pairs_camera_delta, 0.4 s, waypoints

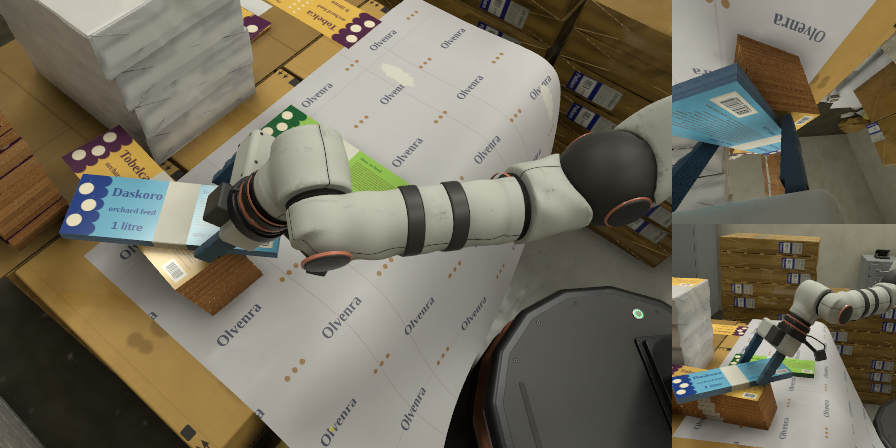R -150 29 616, -61 38 70, -7 85 -52, 96. Camera 1137, 5 -52 -85

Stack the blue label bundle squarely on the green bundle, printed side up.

rotation rx=+0.1 ry=-0.1 rz=+0.0 grip=-19
